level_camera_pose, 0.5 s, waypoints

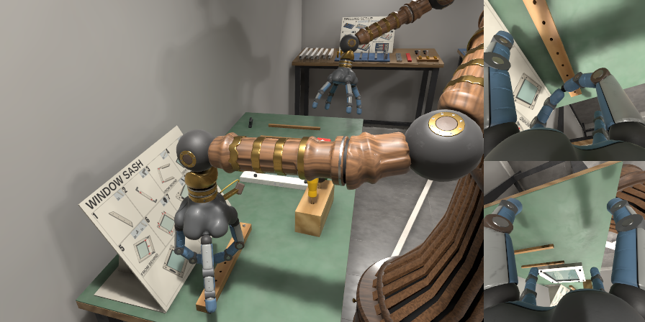R 401 573 1580, -19 94 -29, 21 -24 -95, 195, tips 0 -109 179, 110 0 179, 0 110 179, -110 0 179. L -104 580 628, 0 100 0, 100 0 7, 7, tips 0 13 162, 122 0 174, 0 -14 162, -125 0 173. Base. Camera 653, -3 46 89, 100 6 0
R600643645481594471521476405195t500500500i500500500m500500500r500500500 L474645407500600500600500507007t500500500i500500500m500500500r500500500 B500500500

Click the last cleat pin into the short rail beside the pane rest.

L485639453500600500599500513000t500498498m500504497
